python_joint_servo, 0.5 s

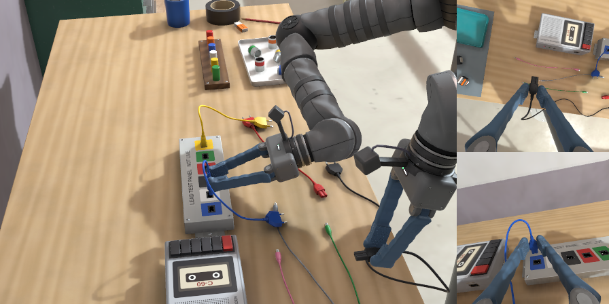R joints 69 31 -100 119 31 -117 -41, 605 -101 111, 95 -11 -28, -11 -99 0, 18. L joints 100 68 -80 133 129 -114 96, 430 275 236, 29 -3 -96, -11 -99 0, 18. Camera 751 861 883, -15 -80 -59, -98 21 -4
right.servo_j([1.210, 0.539, -1.742, 2.073, 0.534, -2.036, -0.709])
right.gripper.move(0.018)
left.servo_j([1.752, 1.184, -1.402, 2.318, 2.248, -1.984, 1.682])
left.gripper.move(0.018)

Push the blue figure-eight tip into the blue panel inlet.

right.servo_j([1.220, 0.536, -1.759, 2.070, 0.536, -2.034, -0.696])
right.gripper.move(0.009)
left.gripper.move(0.000)
